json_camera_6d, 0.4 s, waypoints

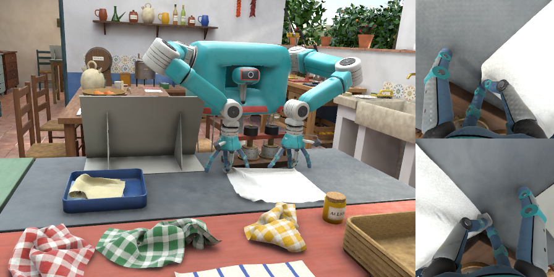R 70 108 1266, -4 96 27, -24 -27 93, 0, tips 0 -2 121, 75 0 122, 0 6 125, -75 0 122. L 309 104 1321, -3 97 26, 20 26 -94, 0, tips 0 3 122, 75 0 122, 0 -4 127, -83 0 119. Base. Camera 452, 4 -96 -26
{"right": {"position": [0.070, 0.108, 1.266], "rotation": [-0.969, 0.028, -0.247, -0.245, -0.273, 0.930], "gripper": 0.000, "thumb": [0.000, -0.002, 0.121], "index": [0.075, 0.000, 0.122], "middle": [0.000, 0.006, 0.125], "ring": [-0.075, 0.000, 0.122]}, "left": {"position": [0.309, 0.104, 1.321], "rotation": [0.978, -0.022, 0.205, 0.204, 0.259, -0.944], "gripper": 0.000, "thumb": [0.000, 0.003, 0.122], "index": [0.075, 0.000, 0.122], "middle": [0.000, -0.004, 0.127], "ring": [-0.083, 0.000, 0.119]}, "base": [0.000, 0.000, 0.000]}

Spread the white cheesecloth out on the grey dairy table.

{"right": {"position": [0.069, 0.108, 1.266], "rotation": [-0.965, 0.028, -0.259, -0.257, -0.268, 0.928], "gripper": 0.025, "thumb": [0.000, -0.022, 0.123], "index": [0.094, 0.000, 0.110], "middle": [0.000, 0.021, 0.123], "ring": [-0.092, 0.000, 0.113]}, "left": {"position": [0.310, 0.104, 1.322], "rotation": [0.978, -0.023, 0.207, 0.206, 0.251, -0.946], "gripper": 0.026, "thumb": [0.000, 0.022, 0.123], "index": [0.093, 0.000, 0.111], "middle": [0.000, -0.024, 0.124], "ring": [-0.094, 0.000, 0.110]}, "base": [0.000, 0.000, 0.000]}
